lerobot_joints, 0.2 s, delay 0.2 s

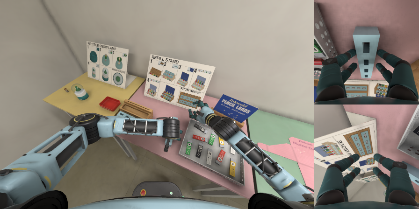R joints -7 48 -16 130 12 -46 -112, 510 -215 111, 85 21 -48, -52 43 -74, 30, tips 19 -23 131, 19 23 131, -19 23 131, -19 -23 131. L joints 60 10 -91 104 38 -85 -14, 395 -76 25, 36 -12 -93, 32 95 0, 45, tips 19 31 131, 19 -31 131, -19 -31 131, -19 31 131. Torso joints 738. Base. Head 1 49. Camera 131 -1 585, 65 1 -76, 1 -100 0
{"right_j1.pos": -7.5, "right_j2.pos": 47.6, "right_j3.pos": -15.9, "right_j4.pos": 130.0, "right_j5.pos": 11.6, "right_j6.pos": -46.1, "right_j7.pos": -111.8, "right_grip.pos": 27, "right_thumb_x.pos": 18.6, "right_thumb_y.pos": -23.3, "right_thumb_z.pos": 131.2, "right_index_x.pos": 18.6, "right_index_y.pos": 23.1, "right_index_z.pos": 131.4, "right_middle_x.pos": -18.6, "right_middle_y.pos": 22.7, "right_middle_z.pos": 131.3, "right_ring_x.pos": -18.6, "right_ring_y.pos": -23.3, "right_ring_z.pos": 130.9, "left_j1.pos": 60.3, "left_j2.pos": 10.2, "left_j3.pos": -91.2, "left_j4.pos": 103.7, "left_j5.pos": 38.5, "left_j6.pos": -85.2, "left_j7.pos": -14.1, "left_grip.pos": 41, "left_thumb_x.pos": 18.6, "left_thumb_y.pos": 31.1, "left_thumb_z.pos": 130.7, "left_index_x.pos": 18.6, "left_index_y.pos": -30.6, "left_index_z.pos": 131.1, "left_middle_x.pos": -18.6, "left_middle_y.pos": -30.7, "left_middle_z.pos": 131.1, "left_ring_x.pos": -18.6, "left_ring_y.pos": 30.9, "left_ring_z.pos": 131.2, "t1.pos": 738.3, "forward.pos": 0.0, "left.pos": 0.0, "turn_left.pos": 0.0, "pan.pos": 0.5, "tilt.pos": 49.3}

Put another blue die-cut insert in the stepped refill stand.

{"right_j1.pos": -7.5, "right_j2.pos": 47.6, "right_j3.pos": -15.9, "right_j4.pos": 130.0, "right_j5.pos": 11.6, "right_j6.pos": -46.1, "right_j7.pos": -111.8, "right_grip.pos": 27, "right_thumb_x.pos": 18.6, "right_thumb_y.pos": -23.4, "right_thumb_z.pos": 131.2, "right_index_x.pos": 18.6, "right_index_y.pos": 23.3, "right_index_z.pos": 131.4, "right_middle_x.pos": -18.6, "right_middle_y.pos": 22.6, "right_middle_z.pos": 131.3, "right_ring_x.pos": -18.6, "right_ring_y.pos": -23.2, "right_ring_z.pos": 131.4, "left_j1.pos": 60.3, "left_j2.pos": 10.2, "left_j3.pos": -91.2, "left_j4.pos": 103.6, "left_j5.pos": 38.4, "left_j6.pos": -85.0, "left_j7.pos": -14.1, "left_grip.pos": 22, "left_thumb_x.pos": 18.6, "left_thumb_y.pos": 19.8, "left_thumb_z.pos": 130.7, "left_index_x.pos": 18.6, "left_index_y.pos": -19.2, "left_index_z.pos": 131.1, "left_middle_x.pos": -18.6, "left_middle_y.pos": -18.8, "left_middle_z.pos": 131.2, "left_ring_x.pos": -18.6, "left_ring_y.pos": 18.9, "left_ring_z.pos": 131.2, "t1.pos": 738.3, "forward.pos": 0.0, "left.pos": -0.1, "turn_left.pos": 0.0, "pan.pos": 0.6, "tilt.pos": 49.3}
